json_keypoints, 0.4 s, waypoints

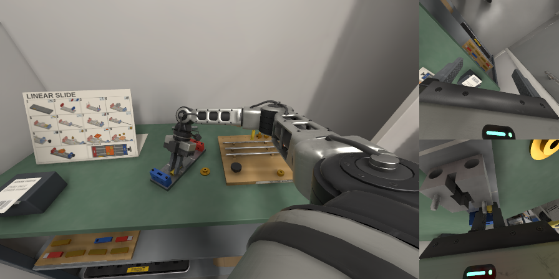R 464 -209 39, -14 48 -87, -96 -29 -1, 15. L 420 262 301, 0 0 -100, 0 100 0, 110. Base. Head -43 36. Camera 104 -60 445, 59 -55 -59, -68 -73 0
{"right": {"points": [480.5, -267.0, 142.4, 480.3, -204.2, 38.6, 447.1, -214.2, 38.5]}, "left": {"points": [420.1, 261.6, 421.1, 420.0, 326.6, 301.1, 420.2, 196.6, 301.1]}, "base": [0.0, 0.0, 0.000], "head": [-0.749, 0.628]}

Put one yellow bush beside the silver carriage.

{"right": {"points": [482.0, -273.4, 142.4, 474.8, -212.8, 38.5, 455.7, -218.6, 38.4]}, "left": {"points": [420.1, 261.7, 421.1, 420.0, 326.7, 301.1, 420.2, 196.7, 301.1]}, "base": [-0.1, 0.0, 0.000]}
